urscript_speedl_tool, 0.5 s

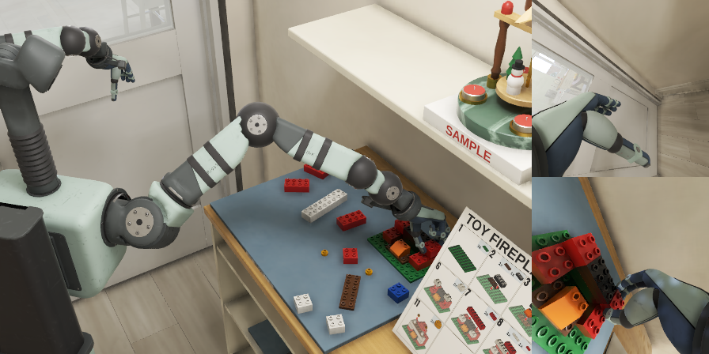R 311 1006 1049, 18 93 -31, 88 -1 47, 26, tips 13 20 104, 20 58 105, 5 59 105, -9 36 47. L -418 829 1498, 0 100 0, -28 0 -96, 81, tips 13 10 103, 18 -89 104, 3 -89 105, -11 -90 102. Base. Camera 1063, -3 61 80, 100 5 0

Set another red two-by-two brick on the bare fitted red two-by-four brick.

speedl(in_tool([0.000, 0.001, 0.003, 0.00, 0.00, 0.00]), a=5) # right
rq_move(166) # right
set_thumb([-0.006, -0.041, 0.010]) # right
set_index([0.002, 0.020, 0.004]) # right
set_middle([0.000, 0.019, 0.006]) # right
set_ring([0.000, 0.000, 0.000]) # right
speedl(in_tool([0.001, 0.000, 0.000, 0.00, 0.00, 0.00]), a=5) # left
rq_move(0) # left
set_thumb([0.000, 0.000, 0.000]) # left
set_index([0.000, 0.000, 0.000]) # left
set_middle([0.000, 0.000, 0.000]) # left
set_ring([0.000, 0.000, 0.000]) # left
set_base([0.000, 0.000, 0.000])
